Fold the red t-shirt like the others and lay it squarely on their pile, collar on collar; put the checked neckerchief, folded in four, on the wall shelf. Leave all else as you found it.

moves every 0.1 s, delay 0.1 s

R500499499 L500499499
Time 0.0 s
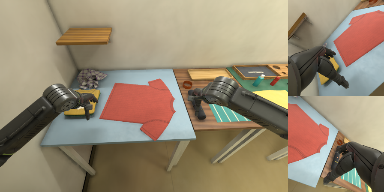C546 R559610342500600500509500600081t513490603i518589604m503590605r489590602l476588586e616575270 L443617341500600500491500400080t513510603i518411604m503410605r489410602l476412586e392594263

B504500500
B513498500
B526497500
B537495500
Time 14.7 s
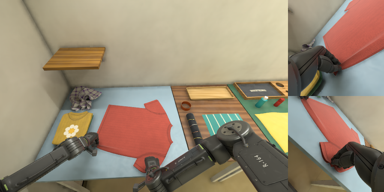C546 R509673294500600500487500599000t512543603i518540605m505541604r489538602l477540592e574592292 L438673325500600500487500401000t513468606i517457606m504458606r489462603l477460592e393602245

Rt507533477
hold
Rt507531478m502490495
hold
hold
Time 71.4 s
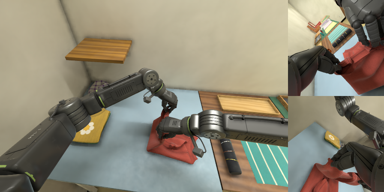C546 R521620309480598509410478538001t512531605i518544606m504545606r489540603l476540592e619563270 L531620341503600499401503515000t513468605i519456606m503456606r489462602l477460591e447583307

R533519489502500504500 L533518489501500504500
R530520489502500503500 L531519489501500504500
R527520490501500503500 L528520490502500503500
R525521491501500503500 L526521490501500503500
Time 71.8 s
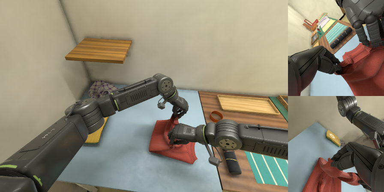C546 R534626305475596510411473537001t512531605i518544606m504545606r489540603l476540592e625562260 L544626337497600500401497515000t513468605i519456606m503456606r489462602l477460591e458584307

R524523492501500503500 L523523491501500503500e529498496
R521525493501500503500 L522524492501500503500e528494496
R520526493502500502500 L519525493501500503500i496525486e527492497
R518526494502500502500 L517525494502500503500e527494495
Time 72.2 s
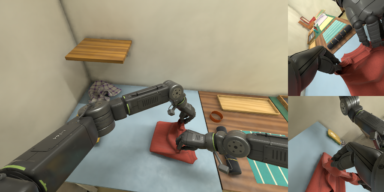C546 R541634303471595511412469537001t512531605i518544606m504545606r489540603l476540592e627563253 L552634335494600500401494515000t513468605i519456606m503456606r489462602l477460591e467584305

R516525494502500502500 L515524494501500503500e527498492
R513524495502500503500 L513523495501500503500
R511523495 L511522496501500503500
R509522496501500503500 L509521496501500503500
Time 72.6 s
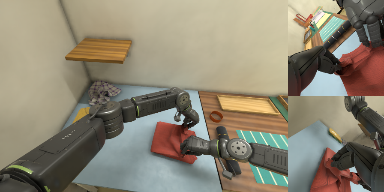C546 R547642302469594513413466536001t512531605i518544606m504545606r489540603l476540592e628570247 L557642333490599501402490515000t513468605i518456606m503456606r489462602l477460591e475583303

R508520496501500503500 L507520496
R506518497 L506518497501500502500
R504512497501501502500 L503512497
R502507498501501501500
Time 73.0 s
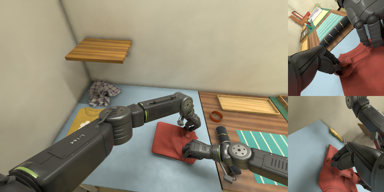C546 R550649301466593514414463535001t512531605i518544606m504545606r489540603l476540592e627576243 L560649333487599502402487515000t513467604i518456606m503456606r489462602l477460591e482584299

hold
L499500499
hold
hold
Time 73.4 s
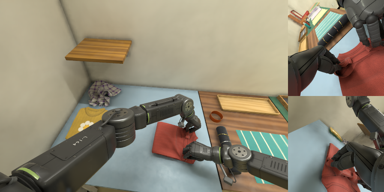C546 R550651300465592514415462536001t512531605i518544606m504545606r489540603l476540592e627577242 L561651332486599502402486515000t513467604i518456606m503456606r489462602l477460591e484585298

hold
hold
R498499499
R497499500 L497498499
R496499500
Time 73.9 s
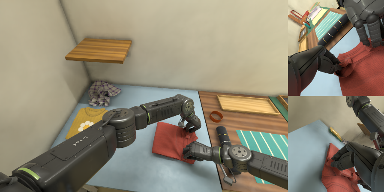C546 R550651300465592515415462536001t512531605i518544606m504545606r489540603l476540592e627577242 L561651332486599502402486515000t513467604i518456606m503456606r489462602l477460591e484585298

hold
hold
hold
hold
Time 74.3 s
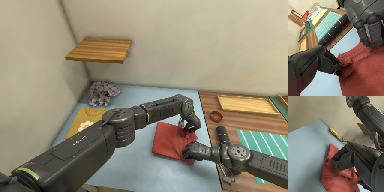C546 R550650301465593515415462536001t512531605i518544606m504545606r489540603l476540592e627577243 L561650332486599502402486515000t513467604i518456606m503456606r489462602l477460591e484585299

R499500499499499498500t506539475i497476487m500487492r501499499l500501500 L499500498500500499500t506462476i497523488m501513493r500499500l500499500
R499501499499499496500t504525488i498489495m500496496r500506500l499506501 L499500498500500497500t503477488i498511494m501504496r499492501l498494501
R500501499498500494500t501501498i499507500m499509499r499514500l499515501 L499500498499500495500t500501498i499493499m500490499r499486501l499483501
R500501499498500494500t501488500i500514500m499512499r500516499l500521500 L499500499499500493500t499513500i500485499m499487499r500483501l500481501
R501501499498500494500t501484500i501517499m499513499r501512499l501516499 L500501498499500493500t499516500i500484499m499486499r501489500l501486500
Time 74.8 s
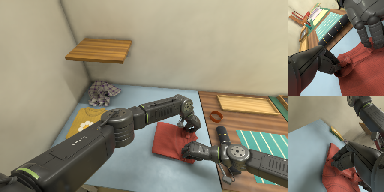C546 R550651300468594513413465536002t512533604i517547607m504548606r489546603l476546593e627576244 L561651332489599502402489515001t513467604i517453606m504453606r488455603l475454592e482586299

R502501499497500494500t500484501i501512498r501508499l501508499 L501501498499500493500t500516501i500487499m500490500r501492499
R503501499497500494500t500494500i500504499m500503500l501503499 L502501497499500493500t500506501i500496500m500496500r501494499l501496499
R503501498497500494500i500499500e500486514 L502501498499500493500i500501500
R503501498497500493500t500502500 L503501498499500493500t500498500
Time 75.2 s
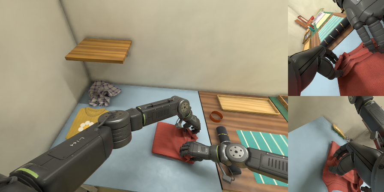C546 R551652300474596511411472537031t513517604i518562605m503561605r489559602l476561592e627573247 L562651332496600501401496515031t513483604i517438605m503439605r489442602l476440592e480588299

R504501498497500493500 L503502497499499493500e498504499
R505502498497500491500i500499500 L504502497499499491500
R507502497496500490500e498485515 L505502496499499490500
R509502496496500489500e498485513 L507502496499498489500e497507497
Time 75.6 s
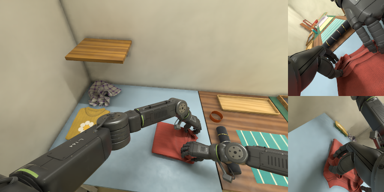C546 R553653300481598507410480538028t513519604i518560606m503560605r489560602l477562591e627568252 L563652332504600499401504514028t513481604i518440605m503440605r490440602l477438592e479589298

R511502496496500489500e499488509 L508503495498498488500e499507496
R511501495496500489500e499490506 L509503495498498488500e501507495
R511501496496500489500e500494503 L510502495499498488500e503507494
R512501496496501491500e501497498 L511501495499498490500e506505494
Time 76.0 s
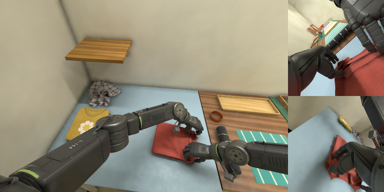C546 R557653299493600503408492538028t513519604i518560605m503560605r489560602l477562591e626564255 L567653330516599498402517513028t513481604i518440605m503440605r490440602l477438592e478592297

R513501496497501494500e503499493 L512501495500498493500
R514501494498501496500e504501489 L512501494500498495500
R515501494499501497500e504501488 L514500494500498495500
R514500494499501497500e504500488 L514500494500499495500
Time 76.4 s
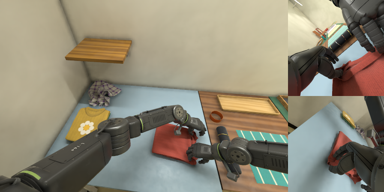C546 R561654297501600499408501539028t513519604i518560605m503560605r489560602l477562591e627563254 L571654329525597498404526510028t513481604i518440605m503440605r490440602l477438592e480593295

R514500495499502497500e503502488 L513500494500499495500
R512500495499502497500 L512500494500499496500
R511500496499502497500 L510499495500498496500
R508499496499502498500 L508498496500497496500
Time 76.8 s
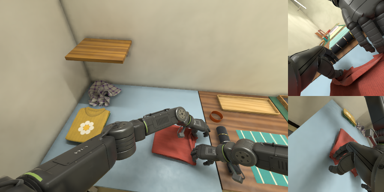C546 R566654296503600498409504541028t513519604i518560605m503560605r489560602l477562591e628563249 L576654328530595498405530509028t513481604i518440605m503440605r490440602l477438592e484594293

R506497497500503499500 L505496497500496497500
R504491498501505501500 L504491497500494498500
R503485498501506502500 L503485498500493499500e485496511
R501478498501507502500 L502478497500492500500e481491517
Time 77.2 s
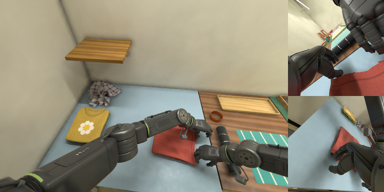C546 R569654295505600498410505543028t513519604i518560605m503560605r489560602l477562591e629563247 L578653327534594499406534505028t513481604i518440605m503440605r490440602l477438592e484595292

R501473498502507503500 L501473497500491500500e480487520
R501469498502507503500 L500469496500491500500
R500468498502506503500 L499468497500492499500
R500475498501505502500 L499475497499494499500
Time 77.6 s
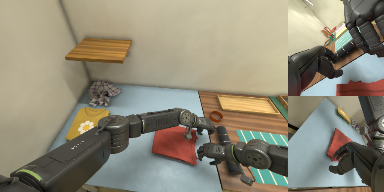C546 R570646295502600499414502550028t513519604i518560605m503560605r489560602l477562591e631560240 L579646327533594502406533496028t513481604i518440605m503440605r490440602l477438592e478591298

L499485497
hold
R499498500
hold
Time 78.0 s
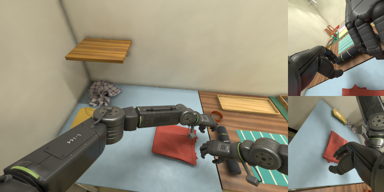C546 R570640295500600500416500554028t513519604i518560605m503560605r489560602l477562591e632558235 L580640327534594504406534491028t513481604i518440605m503440605r490440602l477438592e475586302

hold
B498499505
B491498519
B481495537
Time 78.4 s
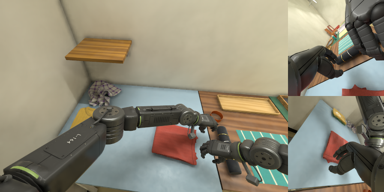C546 R570640295500600500416500554028t513519604i518560605m503560605r489560602l477562591e632558235 L580640327534594503406534491028t513481604i518440605m503440605r490440602l477438592e475586302

B474492551
B471491558
B473492555
B478494544
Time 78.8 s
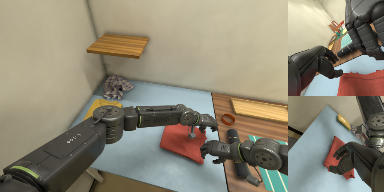C546 R570639294500600500416500554028t513519604i518560605m503560605r489560602l477562591e632558235 L580640326534594503406534491028t513481604i518440605m503440605r490440602l477438592e475586302

B487496526
hold
L499500501
hold
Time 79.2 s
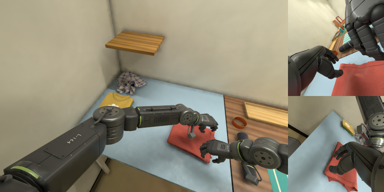C546 R570640295500600500416500554028t513519604i518560605m503560605r489560602l477562591e632559237 L580640327534594503406534491028t513481604i518440605m503440605r490440602l477438592e475587303

hold
R498498497
hold
hold
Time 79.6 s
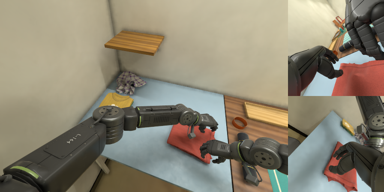C546 R570640295500600500416500554028t513519604i518560605m503560605r489560602l477562591e632558235 L579640327534594503406534491028t513481604i518440605m503440605r490440602l477438592e475586302

hold
Rt500497500i500503500m500503500r500503500l500502500 L493496502500497500500t500504500i500497500m500497500r500497500l500497500e494500502
Rt500491500i500508500m500508500r500509500l500508500 L487493505500494501500t500506500i500494500m500494500r500494500l500494500e487499505
Rt500486500i500514500m500514500r500513500l500513500 L481490509500491501500e480498508
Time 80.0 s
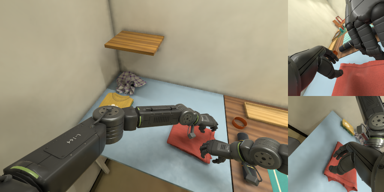C546 R570640295500600500416500554029t513519604i518560605m503560605r489560602l477562591e632558235 L579640327534594503406534491029t513481604i518440605m503440605r490439602l477438592e474586302

Rt500483500i500517500m500517500r500515500l500515498 L477488511499489501500m500497500e477500507
Rt500482500i500518500m500518500r500516500l500515496 L474487514499488502500e474502506
Rt500483499i500513500m500517500r500518500l500513495 L472487515499487502500e473503504
R498499503i500509499 L470487516499486502500
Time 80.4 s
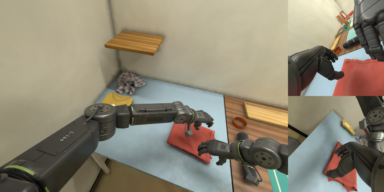C546 R570640295500600500416500554065t513501605i518579606m503578606r489577602l477579590e632558235 L573637331532595506407532480039t512486604i518434605m503434605r490434602l477432592e467586304

R498499508i500505499 L468486517499485502500
R497499513l500502499 L466487519499484502500
R496499516t500499500 L464487520499483502500
R496499518500499500500 L462488521499482503500
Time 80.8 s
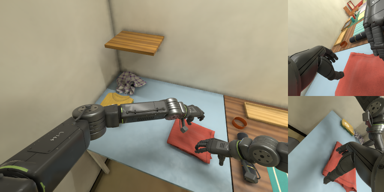C546 R570640297500600500416500554081t513490603i518588605m503589606r489590602l477587586e632559237 L563633336528596510411530465039t512487604i518434605m503434605r490434602l477432592e458588305

R496498519 L461489521499481503500
R496498520 L461491522499481503500
R495498521 L460493522499481503500
R495499522 L459495523499481503500
